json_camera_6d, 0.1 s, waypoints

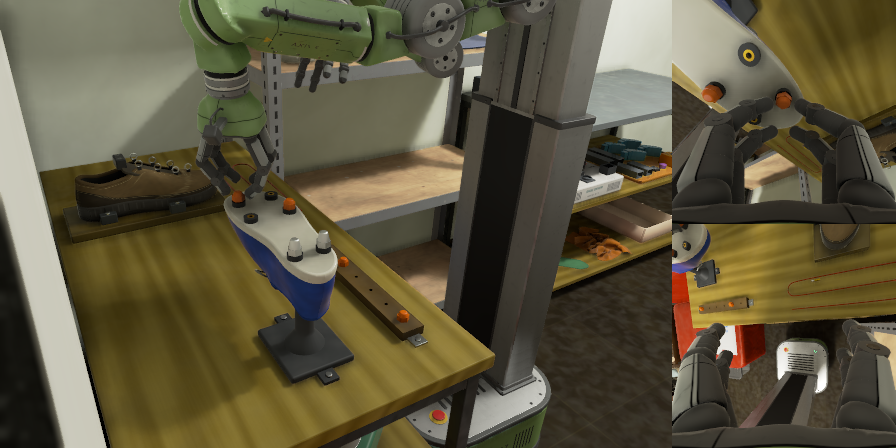R -35 -307 1158, -19 98 0, -45 -9 89, 126, tips 18 -74 147, 18 74 147, -18 74 147, -18 -74 147. L -146 -64 838, 1 80 60, -98 -11 15, 22, tips 18 19 146, 18 -20 146, -18 -15 145, -18 15 145. Base. Camera 538, 2 -88 -47
{"right": {"position": [-0.035, -0.307, 1.158], "rotation": [-0.871, -0.170, -0.460, -0.451, -0.092, 0.888], "gripper": 0.126, "thumb": [0.018, -0.074, 0.147], "index": [0.018, 0.074, 0.147], "middle": [-0.018, 0.074, 0.147], "ring": [-0.018, -0.074, 0.147]}, "left": {"position": [-0.146, -0.064, 0.838], "rotation": [-0.181, 0.595, -0.783, -0.984, -0.105, 0.147], "gripper": 0.022, "thumb": [0.018, 0.019, 0.146], "index": [0.018, -0.020, 0.146], "middle": [-0.018, -0.015, 0.145], "ring": [-0.018, 0.015, 0.145]}, "base": [0.000, 0.000, 0.000]}

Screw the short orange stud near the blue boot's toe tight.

{"right": {"position": [-0.035, -0.306, 1.158], "rotation": [-0.871, -0.171, -0.460, -0.451, -0.092, 0.888], "gripper": 0.126, "thumb": [0.018, -0.074, 0.147], "index": [0.018, 0.074, 0.147], "middle": [-0.018, 0.074, 0.147], "ring": [-0.018, -0.074, 0.147]}, "left": {"position": [-0.157, -0.063, 0.835], "rotation": [0.497, 0.554, -0.668, -0.861, 0.217, -0.460], "gripper": 0.022, "thumb": [0.018, 0.019, 0.146], "index": [0.018, -0.020, 0.146], "middle": [-0.018, -0.018, 0.146], "ring": [-0.018, 0.018, 0.145]}, "base": [0.000, 0.000, -0.001]}
